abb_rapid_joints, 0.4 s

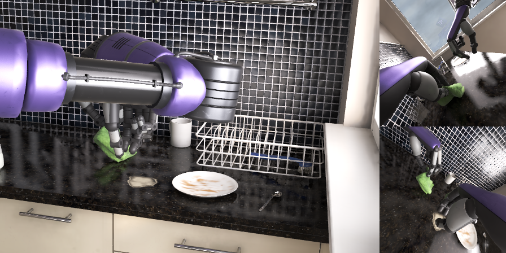R joints 84 5 -90 103 -133 76 -111, 627 205 113, 0 0 -100, 84 54 0, 24, tips 26 56 217, 41 107 219, 11 107 219, -17 70 116, -38 69 104. L joints 7 69 -9 109 110 -41 -47, 688 463 109, 27 -34 -90, -58 69 -43, 0, tips 25 -69 218, 42 -93 219, 11 -95 219, -18 -75 98, -39 -73 89. Torso joints 507. Camera -12 -1170 614, 52 81 -27, 85 -53 4
T_ROB_R: MoveAbsJ [84.2,4.8,-90.5,102.8,-132.5,76.1,-110.8], vmax, fine, tool0;
T_ROB_R: g_MoveTo 24.4;
T_ROB_R: Set_thumb [26.4,56.4,217.4];
T_ROB_R: Set_index [41.1,107.0,218.9];
T_ROB_R: Set_middle [11.0,106.8,219.1];
T_ROB_R: Set_ring [-17.1,70.2,115.9];
T_ROB_R: Set_little [-37.5,68.5,104.4];
T_ROB_L: MoveAbsJ [7.0,69.1,-9.3,109.2,110.1,-41.2,-47.4], vmax, fine, tool0;
T_ROB_L: g_MoveTo 0.0;
T_ROB_L: Set_thumb [24.9,-69.4,217.5];
T_ROB_L: Set_index [41.8,-93.4,219.4];
T_ROB_L: Set_middle [10.7,-95.4,219.5];
T_ROB_L: Set_ring [-17.9,-74.9,98.1];
T_ROB_L: Set_little [-38.6,-73.4,89.0];
Set_torso [507.1];

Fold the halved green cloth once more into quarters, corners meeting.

T_ROB_R: MoveAbsJ [84.3,4.8,-90.4,102.8,-132.4,76.1,-110.8], vmax, fine, tool0;
T_ROB_R: g_MoveTo 25.0;
T_ROB_R: Set_thumb [26.6,56.4,217.3];
T_ROB_R: Set_index [41.1,107.6,219.0];
T_ROB_R: Set_middle [11.1,106.5,219.2];
T_ROB_R: Set_ring [-17.2,69.9,116.1];
T_ROB_R: Set_little [-36.7,67.8,104.2];
T_ROB_L: MoveAbsJ [-2.1,72.6,-2.1,110.0,111.7,-41.8,-49.2], vmax, fine, tool0;
T_ROB_L: Set_thumb [28.6,-92.1,209.7];
T_ROB_L: Set_index [39.0,-82.1,215.1];
T_ROB_L: Set_middle [10.2,-85.0,214.6];
T_ROB_L: Set_ring [-18.2,-75.5,97.4];
T_ROB_L: Set_little [-37.7,-73.3,89.2];
Set_torso [506.1];
